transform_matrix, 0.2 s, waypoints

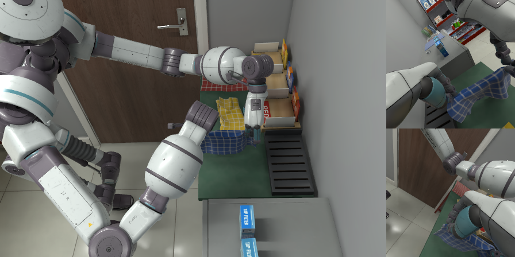R 614 -73 159, 0 0 -100, 0 100 0, 0, tips 20 52 151, 29 69 155, 5 73 152. L 801 -80 157, 1 1 -100, 0 100 1, 0, tips 16 -58 149, 34 -60 154, 6 -80 152. Base. Camera 689 -820 1125, -8 62 -78, 100 3 -8
right matrix: -1.000 0.004 0.001 0.614 0.004 1.000 -0.005 -0.073 -0.001 -0.005 -1.000 0.159; gripper: 0.000; thumb: 0.020 0.052 0.151; index: 0.029 0.069 0.155; middle: 0.005 0.073 0.152
left matrix: -1.000 0.004 0.015 0.801 0.004 1.000 0.007 -0.080 -0.015 0.008 -1.000 0.157; gripper: 0.000; thumb: 0.016 -0.058 0.149; index: 0.034 -0.060 0.154; middle: 0.006 -0.080 0.152
base: 0.000 0.000 0.000

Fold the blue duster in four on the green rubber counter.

right matrix: -1.000 0.003 0.000 0.608 0.003 1.000 -0.003 -0.060 0.000 -0.003 -1.000 0.160; thumb: 0.024 0.068 0.145; index: 0.029 0.053 0.148; middle: 0.006 0.070 0.151
left matrix: -1.000 0.005 0.011 0.796 0.005 1.000 0.005 -0.067 -0.011 0.005 -1.000 0.158; thumb: 0.024 -0.071 0.144; index: 0.029 -0.046 0.148; middle: 0.006 -0.079 0.152
